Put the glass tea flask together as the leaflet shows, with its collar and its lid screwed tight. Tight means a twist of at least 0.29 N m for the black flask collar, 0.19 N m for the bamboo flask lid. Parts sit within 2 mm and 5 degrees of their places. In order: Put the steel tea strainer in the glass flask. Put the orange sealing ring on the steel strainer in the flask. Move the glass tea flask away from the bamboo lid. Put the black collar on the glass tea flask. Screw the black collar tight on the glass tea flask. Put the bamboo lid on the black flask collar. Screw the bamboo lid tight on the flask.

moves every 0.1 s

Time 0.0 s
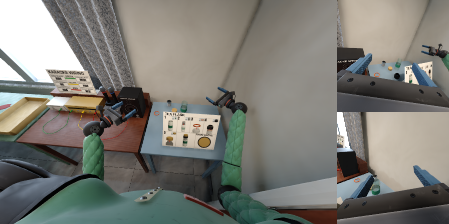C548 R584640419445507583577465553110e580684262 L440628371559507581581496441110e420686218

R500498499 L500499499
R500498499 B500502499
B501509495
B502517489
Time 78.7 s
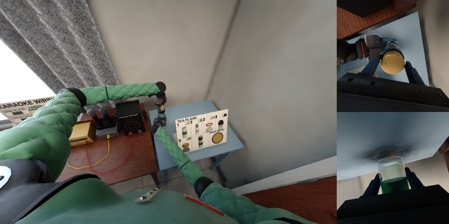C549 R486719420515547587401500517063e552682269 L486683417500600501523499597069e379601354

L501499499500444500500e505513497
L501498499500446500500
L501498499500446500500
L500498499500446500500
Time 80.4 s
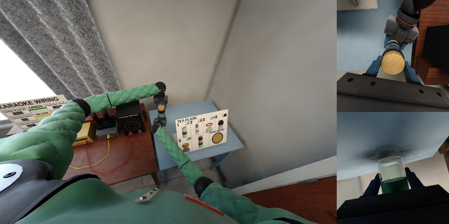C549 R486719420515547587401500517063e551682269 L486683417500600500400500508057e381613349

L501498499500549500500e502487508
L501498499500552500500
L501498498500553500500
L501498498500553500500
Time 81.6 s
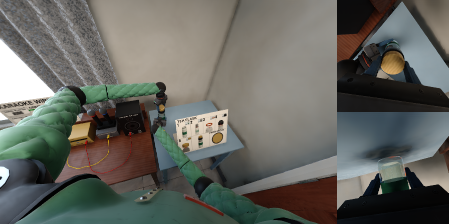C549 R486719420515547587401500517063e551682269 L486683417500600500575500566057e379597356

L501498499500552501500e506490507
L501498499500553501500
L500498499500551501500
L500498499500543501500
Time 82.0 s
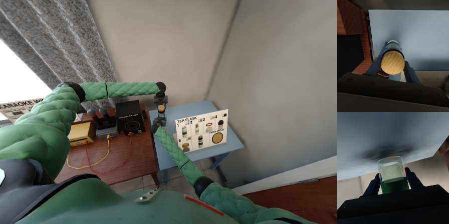C549 R486719420515547587402500517063e551682269 L486683417500600500600500494057e380593357

L500498499500534501500
L501498499500528500500e505495504
L501498499500523500500
L500498498500517501500
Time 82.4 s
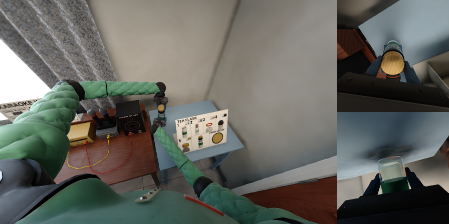C549 R486719420516547587402500519063e551682269 L486684417500600500589500455058e380591358

L500498498501512501500
hold
L500498499500502500500
hold
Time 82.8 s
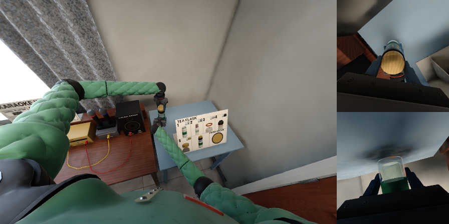C549 R486719420515547587402500518063e551682269 L486684417500600500584500446057e380590358

L501498499
R501498499500499500528 L501498499500501500523
hold
hold
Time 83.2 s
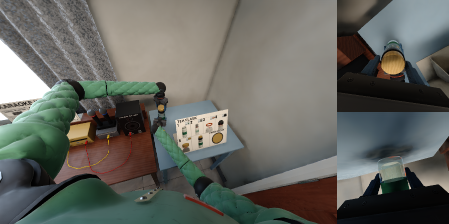C549 R486719420515547587401500517064e551682269 L486684417500600500584500446079e380590358

hold
hold
hold
R500498497 L501496499
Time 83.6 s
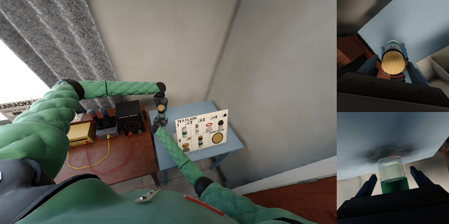C549 R486719420515547587401500517091e551682269 L486683417500600500584500446080e380590358

R499493488500499500500e503501499 L501485499
R497486476e506505490 L501472499
R495482467500499501500e505507482 L501463499500501500500
R493482463e501507479 L501462500
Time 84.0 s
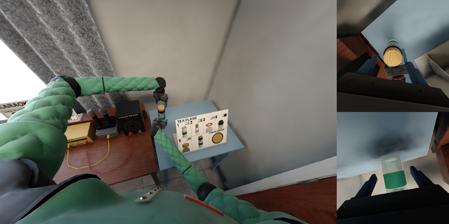C549 R485715411513548587401500515091e554684262 L486674417500600500584500445080e378586358

R490490464e497505480 L501469502
R488497467e494504483 L501479502
R490502476 L501490502
R493504484 L501496501
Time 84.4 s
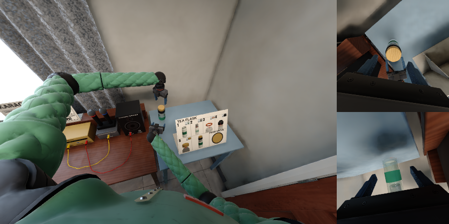C549 R480713397513548587401500515091e554687253 L486665419500600500583500445080e378582360

R496501492
hold
hold
hold
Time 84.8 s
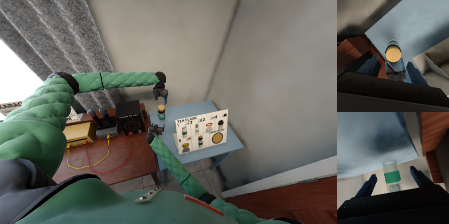C549 R479714396513548587401500515091e553687251 L486665418500600500583500445080e378582359

hold
hold
hold
hold
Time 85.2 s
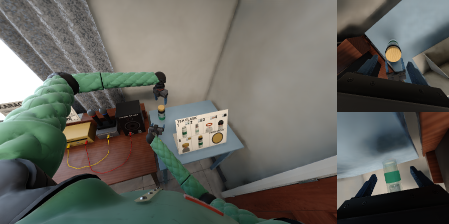C549 R479714396513548587401500515091e553687251 L486665419500600500583500445080e378582360

hold
hold
hold
hold
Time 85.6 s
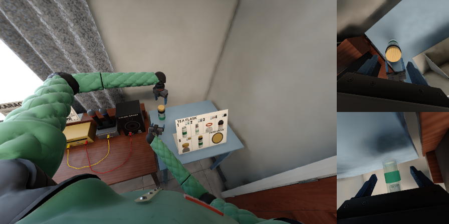C549 R479714396513548587401500515091e553687251 L486665418500600500583500445080e378582360

done
